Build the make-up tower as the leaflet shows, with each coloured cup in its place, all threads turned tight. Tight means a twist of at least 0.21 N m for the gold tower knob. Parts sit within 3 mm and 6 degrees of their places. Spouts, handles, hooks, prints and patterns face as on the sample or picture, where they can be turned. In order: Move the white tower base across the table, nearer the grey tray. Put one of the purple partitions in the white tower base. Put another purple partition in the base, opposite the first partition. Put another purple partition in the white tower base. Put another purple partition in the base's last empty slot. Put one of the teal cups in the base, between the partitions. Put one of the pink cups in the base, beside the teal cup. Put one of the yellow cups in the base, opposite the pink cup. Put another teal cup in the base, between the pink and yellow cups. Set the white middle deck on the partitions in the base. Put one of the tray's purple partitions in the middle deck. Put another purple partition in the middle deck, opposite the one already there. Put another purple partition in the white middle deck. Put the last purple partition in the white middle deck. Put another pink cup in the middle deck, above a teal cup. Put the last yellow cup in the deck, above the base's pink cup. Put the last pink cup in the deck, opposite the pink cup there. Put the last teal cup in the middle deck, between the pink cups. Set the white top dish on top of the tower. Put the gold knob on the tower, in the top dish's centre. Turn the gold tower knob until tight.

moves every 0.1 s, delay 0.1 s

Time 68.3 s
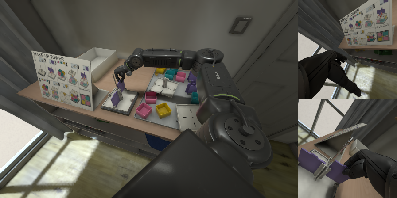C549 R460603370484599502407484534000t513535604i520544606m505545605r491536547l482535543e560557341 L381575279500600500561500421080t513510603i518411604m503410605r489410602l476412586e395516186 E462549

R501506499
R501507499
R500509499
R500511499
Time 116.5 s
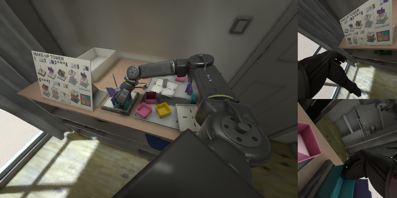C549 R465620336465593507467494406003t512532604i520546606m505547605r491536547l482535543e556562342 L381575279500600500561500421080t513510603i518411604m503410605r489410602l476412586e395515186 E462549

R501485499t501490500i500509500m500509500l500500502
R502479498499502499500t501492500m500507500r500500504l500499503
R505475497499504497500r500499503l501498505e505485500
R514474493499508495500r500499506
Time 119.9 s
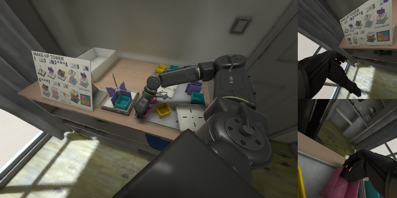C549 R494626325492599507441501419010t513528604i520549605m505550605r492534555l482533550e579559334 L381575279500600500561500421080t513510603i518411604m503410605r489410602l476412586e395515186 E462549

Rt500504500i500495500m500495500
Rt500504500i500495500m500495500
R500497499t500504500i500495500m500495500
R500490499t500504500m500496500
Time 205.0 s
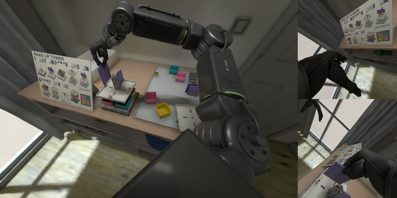C549 R453562347485599499403485521000t513535604i520544606m505545605r491536547l482535543e555539340 L381575279500600500561500421080t513510603i518411604m503410605r489410602l476412586e396515186 E462549

R501500499501502500500
R501501499501504500500e501494498
R501502498502506499500e500493498
R501502498503508499500
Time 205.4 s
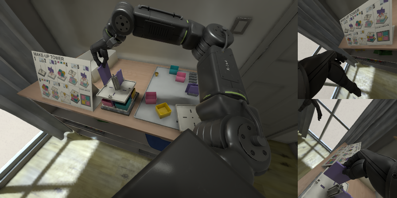C549 R453562347485599500404485524000t513535604i520544606m505545605r491536547l482535543e556538339 L381575279500600500561500421080t513510603i518411604m503410605r489410602l476412586e396515186 E462549

R500502498503508499500
R500502499503506500500
R501504499502504500500
R501505499
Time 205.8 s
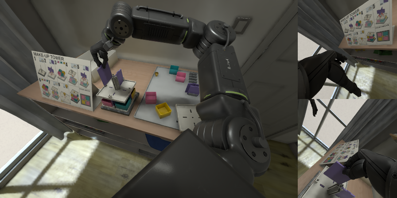C549 R453563347486599504406485531000t513535604i520544606m505545605r491536547l482535543e555537339 L381575279500600500561500421080t513510603i518411604m503410605r489410602l476412586e396515186 E462549

R501507499500501500500
R501508499
R501508499t509540471m498477484
R501507499
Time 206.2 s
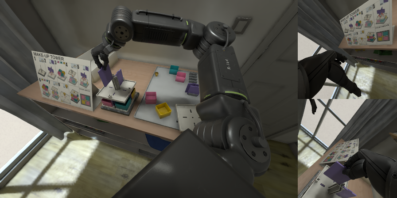C549 R453566347486599504406485532000t513535604i520544606m505545605r491536547l482535543e556538339 L381575279500600500561500421080t513510603i518411604m503410605r489410602l476412586e396515186 E462549

hold
hold
hold
hold
R501507500500499500500
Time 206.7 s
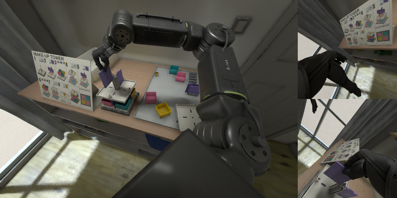C549 R453567347486599504406485531000t513534604i520544606m505545605r491536547l482535543e556538339 L381575279500600500561500421080t513510603i518411604m503410605r489410602l476412586e396515186 E462549

R501515502500498499500
R501522502
R502524502
R501523500
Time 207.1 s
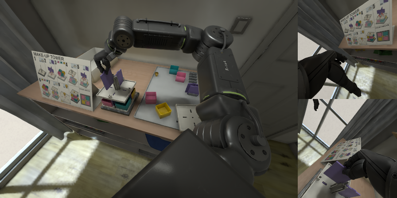C549 R453573348487599504406486530000t513534604i520544606m505545605r491536547l482535543e556541340 L381575279500600500561500421080t513510603i518411604m503410605r489410602l476412586e396515186 E462549

R502521500
R501516499
R501512499
R501509499
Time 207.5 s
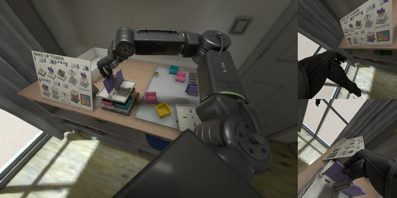C549 R453579348487599504406486530000t513534604i520544606m505545605r491536547l482535543e556543340 L381575279500600500561500421080t513510603i518411604m503410605r489410602l476412586e396515186 E462549

R501507499
R501507499i492473483
R501507499
R501509499
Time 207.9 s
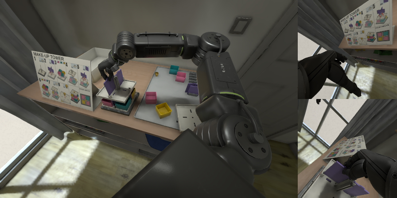C549 R453582348487599504406486530000t513534604i520544606m505545605r491536547l482535543e556544341 L381575279500600500561500421080t513510603i518411604m503410605r489410602l476412586e396515186 E462549

R501511499e500500500
R500512499e499503501
R500512498e499504501
Re499503501
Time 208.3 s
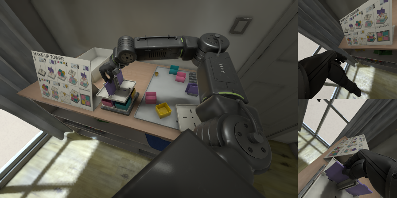C549 R453586348487599504406486530000t513534604i520544606m505544605r491536547l482535543e556545341 L381575279500600500561500421080t513510603i518411604m503410605r489410602l476412586e396515186 E462549

R501505499
hold
hold
hold
R501500499t504523489i496485493m499488493
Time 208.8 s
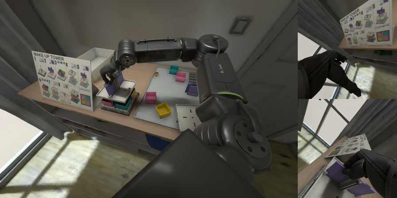C549 R453587348487599504406486530000t513534604i520544606m505545605r491536547l482535543e556546341 L381576279500600500561500421080t513510603i518411604m503410605r489410602l476412586e395515186 E462549

Rt499500500i500499500m500499500
Rt500499500i500501500m500501500
Rt500499500i501501500m500501500
R501499500t501499499i500502499m500502499
R500498500t501498499i500503499m500502499
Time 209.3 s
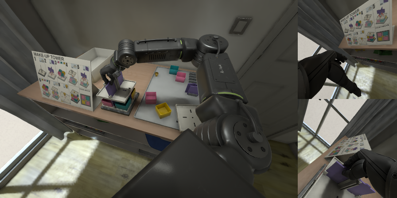C549 R453587348487599504406486530003t513531604i520546606m506547605r491536547l482535543e556546341 L381576279500600500561500421080t513510603i518411604m503410605r489410602l476412586e395515186 E462549

R501493499t500494500i500508499m500507500r500499503l500499503
R501488499t500494500l500499502
R501486499t499496501i500504500m500504500r500499506l501498505
R501486499m500501500r500499504l500499503
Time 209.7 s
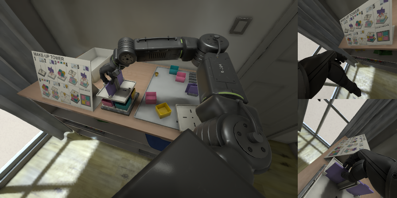C549 R453584348487599504406486530015t513526604i520553605m506553605r491535550l482534545e556545341 L381575279500600500561500421080t513510603i518411604m503410605r489410602l476412586e396515186 E462549

R500490499r500500503l500500503
Rr500500502l500500501
Rl500500501
Rr500499502
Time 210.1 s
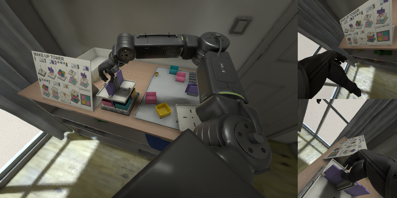C549 R453582348487599504406486530015t512526605i520553605m506553605r491534554l482534548e556544341 L381575279500600500561500421080t513510603i518411604m503410605r489410602l476412586e396515186 E462549

R501499499r500500501l500500501
Rr500500501l501500501
Rr500500501
hold
R501496499 L501496499
R501490499l500499501e499489500 L501490499e498493501
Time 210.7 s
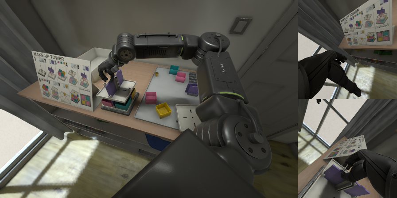C549 R453582348487599504406486530015t512526605i520553605m506553605r491534555l482533549e556544341 L381575279500600500561500421080t513510603i518411604m503410605r489410602l476412586e396515186 E462549

R501481499e499480500 L501481499e498484501
R501472499e499473500 L501472499e499475501
R501466499e499470500 L501466499e501471501
R501466499e499471500 L501466499e501471501
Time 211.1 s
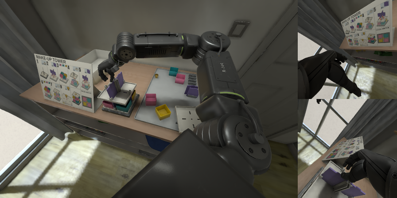C549 R453581348487599504406486530015t512526605i520553605m506553605r491534556l482532550e556543340 L381574279500600500561500421080t513510603i518411604m503410605r489410602l476412586e395516186 E462549

R501469499e499472500 L501469500e500472502
R501472499e499473500 L501472500e500472502
R501473500e499473500 L500473499e500473502
R501474500e499474500 L500474499e500474502
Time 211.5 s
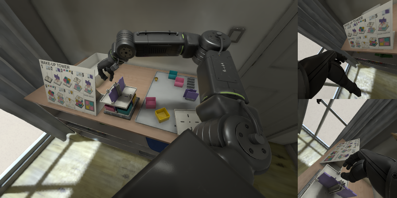C549 R453580348487599504406486530015t512526605i520553605m506553605r491534556l482532550e556543340 L381574279500600500561500421080t513510603i518411604m503410605r489410602l476412586e396515186 E462549

R501473499e499475500 L501473499e500474501
R501474499e499475501 L501474499e499475502
R501474499e499474501 L501474499e499473502
R501477499e499474501 L501477499e498473502
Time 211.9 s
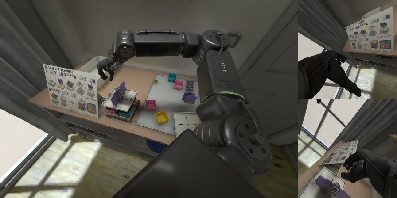C549 R453580348487599504406486530015t512526605i520553605m506553605r491534556l482532550e556543340 L381573279500600500561500421080t513510603i518411604m503410605r489410602l476412586e396515186 E462549

R500482499e499479501 L501483499e498477503
Re498488501 L501490499
hold
hold
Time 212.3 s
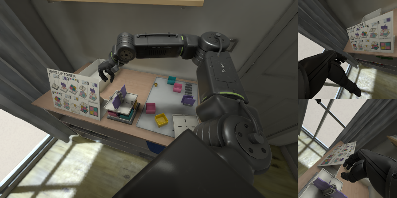C549 R453582348487599504406486530015t512526605i520553605m506553605r491534556l482532550e556544341 L381576279500600500561500421080t513510603i518411604m503410605r489410602l476412586e395516186 E462549

R501499499
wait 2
R509503502500503500500
R519509506500506500500
R531519513500510501500
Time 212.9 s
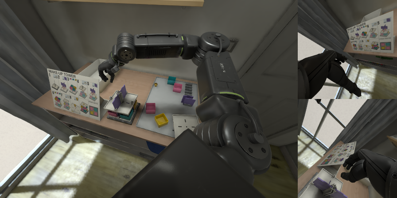C549 R454583348487599504406486531015t512526605i520553605m506553605r491534556l482532550e558545340 L381576279500600500561500421080t513510603i518411604m503410605r489410602l476412586e395516186 E462549

R541527519500514501500
R547534525500517501500
R550537528500518501500
R551539529500519501500
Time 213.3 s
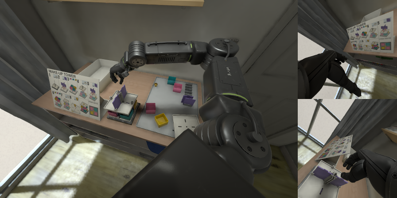C549 R467591355486599506412485545015t512526605i520553605m506553605r491534556l482532550e570551337 L381575279500600500561500421080t513510603i518411604m503410605r489410602l476412586e395516186 E462549

R552539529500520500500e535515484
R553539527500521500500
R554538526500522500500
R555537524501522500500
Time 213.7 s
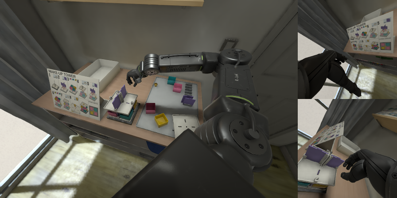C549 R483604364487599509425485564015t512526605i520553605m506553605r491534556l482532550e582556332 L381575279500600500561500421080t513510603i518411604m503410605r489410602l476412586e395516186 E462549

R557536522501523500500
R559534520501523500500
R560533518501524501500
R562531515501524501500
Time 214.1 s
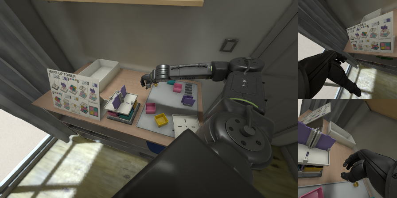C549 R501616372489599512443484581015t512526605i520553605m506553605r491534556l482532550e591559325 L381575279500600500561500421080t513510603i518411604m503410605r489410602l476412586e395516186 E462549

R563529512501525500500
R565527509501525500500
R566525506501525499500
R567522503501524499500
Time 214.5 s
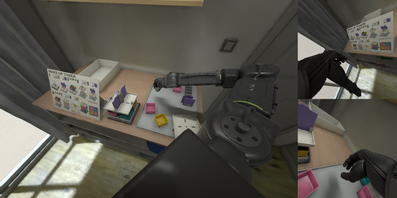C549 R522626377492598515468483593015t512526605i520553605m506553605r491534556l482532550e599560317 L381575279500600500561500421080t513510603i518411604m503410605r489410602l476412586e395516186 E462549

R568520500501524499500e520500474
R569518497501524499500e520501471
R570515495501523499500
R570512493501522499500
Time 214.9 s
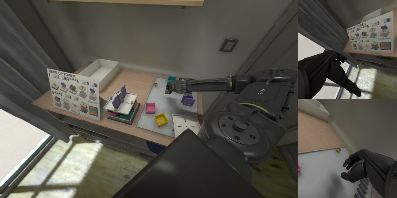C549 R544632377497598518493482598015t512526605i520553605m506553605r491534556l482532550e605560308 L381575279500600500561500421080t513510603i518411604m503410605r489410602l476412586e395516186 E462549

R569511491501521499500
R567509489501520499500
R562507489501518499500
R553505489501515499500e511498474
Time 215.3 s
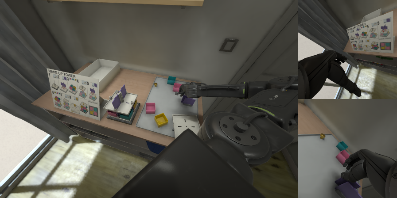C549 R566636375502598519516481597015t512526605i520553605m506553605r491534556l482532550e611559298 L381575279500600500561500421080t513510603i518411604m503410605r489410602l476412586e395516186 E462549

R542503491500511499500e509499479
R531502493500508500500
R522501495500506500500
R513500496
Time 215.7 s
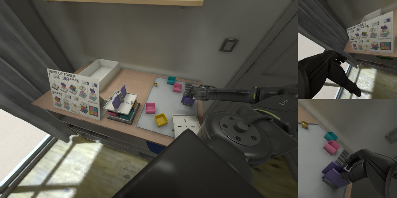C549 R580637372505598519528481594015t512526605i520553605m506553605r491534556l482532550e613559293 L381575280500600500561500421080t513510603i518411604m503410605r489410602l476412586e395516187 E462549

hold
hold
hold
hold
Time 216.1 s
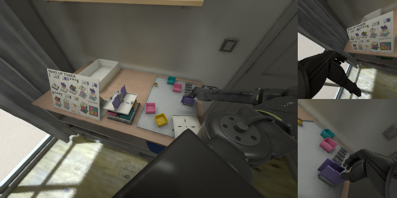C549 R582637371506598519530481593015t512526605i520553605m506553605r491534556l482532550e613558292 L381575280500600500561500421080t513510603i518411604m503410605r489410602l476412586e395516187 E462549

hold
hold
hold
R499499499
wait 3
R498505498500501499500
R496511497500502499500
R496515498
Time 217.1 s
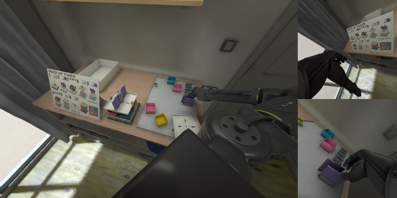C549 R582638371506598518530481593015t512526605i520553605m506553605r491534556l482532550e613559293 L381575280500600500561500421080t513510603i518411604m503410605r489410602l476412586e395516187 E462549

R498517498
R499517499
R500515499
R500511499
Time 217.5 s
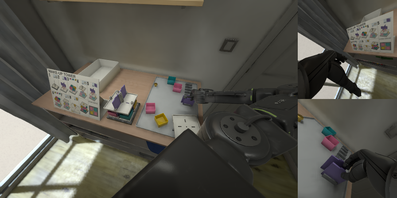C549 R581644371507598518531480593015t512526605i520553605m506553605r491534556l482532550e611560297 L381575279500600500561500421080t513510603i518411604m503410605r489410602l476412586e395516186 E462549

hold
hold
hold
hold
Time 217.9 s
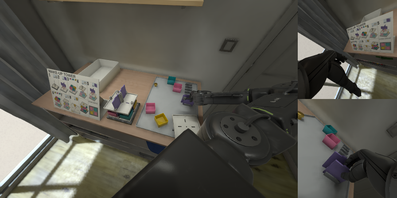C549 R581646371507598518531480593015t512526605i520553605m506553605r491534556l482532550e611560298 L381575279500600500561500421080t513510603i518411604m503410605r489410602l476412586e395516186 E462549

hold
hold
hold
hold
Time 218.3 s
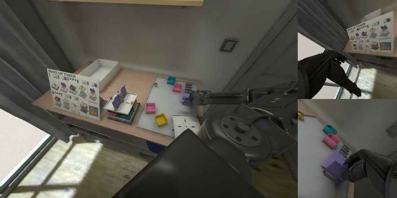C549 R581646371507598518531480593015t512526605i520553605m506553605r491534556l482532550e611560298 L381575279500600500561500421080t513510603i518411604m503410605r489410602l476412586e395516187 E462549

hold
hold
Rt500506500i500496500m500495500
R500500499
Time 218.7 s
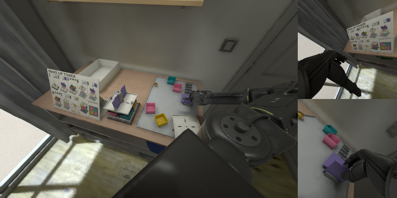C549 R581646371507598518531480593013t512526605i520552605m506552605r491534556l482532550e611560298 L381575279500600500561500421080t513510603i518411604m503410605r489410602l476412586e395516187 E462549

R500501499i500495500m500495500
Rt500505500i500495500m500495500
Rt500505500i500495500m500495500
R500497499t500505500i500495500m500497500
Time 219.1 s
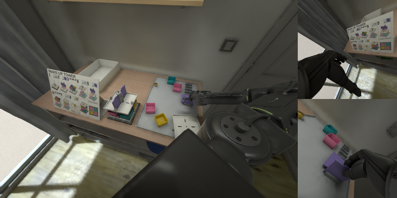C549 R581646371507598518531480593002t512532605i521547606m506547606r491534556l482532550e611560298 L381575279500600500561500421080t513510603i518411604m503410605r489410602l476412586e395516187 E462549

R500489499t501509497i499496499m499495498
R500479499t504527486i496488494m498487492r500500498l501501498
R500470498t507540472i494480488m498480486
R501464498t508542467i494477486m498477484r500500497
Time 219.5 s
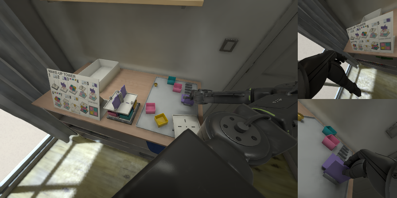C549 R581641371507598518532481593000t512535604i519546605m504546605r491534554l482533549e612559295 L381575279500600500561500421080t513510603i518411604m503410605r489410602l476412586e395516186 E462549

R500460499t508541468l500500498
R499456499t508540469r500500498
R496448501r500500498l500500498
R492440503500499500500r500500498l501500498
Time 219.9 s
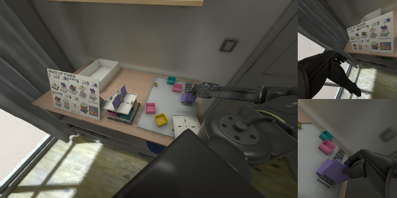C549 R581628371507598518532480593000t513536604i520546605m506546605r492534552l482533547e614556289 L381575280500600500561500421080t513510603i518411604m503410605r489410602l476412586e395516187 E462549

R485434507500497501500
R478433511500495501500t507540470r500500498l500501498
R469437516499494501500e495499515
R461443521499493501500e491503527
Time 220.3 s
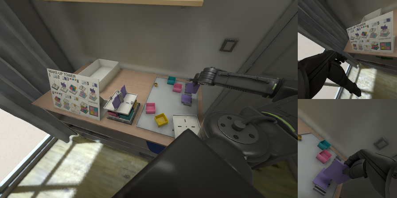C549 R574607375505598518528481594000t513536604i520545605m506546605r492534550l482534545e614553289 L381575280500600500561500421080t513510603i518411604m503410605r489410602l476412586e395516187 E462549

R452453525499492502500r500501498l500501498
R445463527499492502500
R438475526499491503500
R433486524499491502500
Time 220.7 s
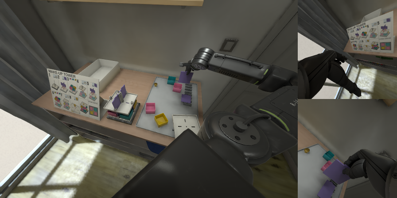C549 R558594384502599517520483597000t513536604i520545605m506546605r492535548l482535543e609555302 L381575280500600500561500421080t513510603i518411604m503410605r489410602l476412586e395516187 E462549

R430496520499492502500m497477484r500501499
R429503517500492502500
R428509511500493502500
R428512504500493502500
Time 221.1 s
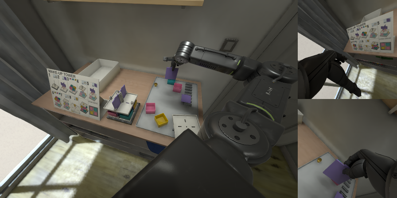C549 R535594390498599515512485598000t513536604i520545605m506546605r492535547l482535543e597557319 L381575279500600500561500421080t513510603i518411604m503410605r489410602l476412586e395516186 E462549

R428513495500494502500
R429512488500495502500e457505535
R432509479500496502500e458498531
R436505473501497501500e457481527 Le500499501
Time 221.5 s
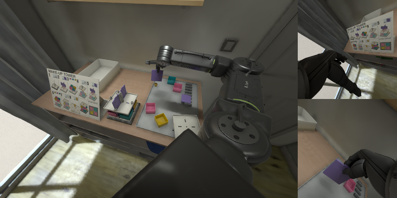C549 R512598388496599515506486599000t513536604i520545605m506546605r492535547l482535543e584559330 L381575279500600500561500421080t513510603i518411604m503410605r489410602l476412586e395516186 E462549

R439500466e452460524
R442495461501500500500e446442520
R445490457500503499500e437428513
R448487454500506499500e428425505
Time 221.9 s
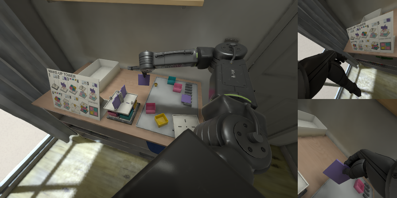C549 R491598376495599515505485599000t513536604i520545605m506546605r492535547l482535543e567544337 L381575279500600500561500421080t513510603i518411604m503410605r489410602l476412586e395515186 E462549

R452485454500508498500e423427495
R455484455500510499500e422434486
R462486461500510499500e429448481
R469488467500510500500e441462480
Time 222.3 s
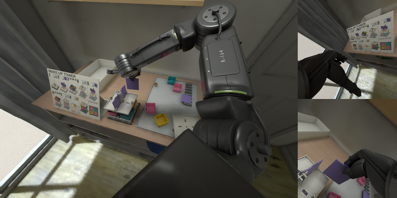C549 R476594362497599516514485598000t513536604i520545605m506546605r492535547l482535543e544522335 L381575279500600500561500421080t513510603i518411604m503410605r489410602l476412586e396515186 E462549

R477492475500508500500e455475483
R483494482500506500500t506539471r500501500e467484487
R490496489e479491492
hold
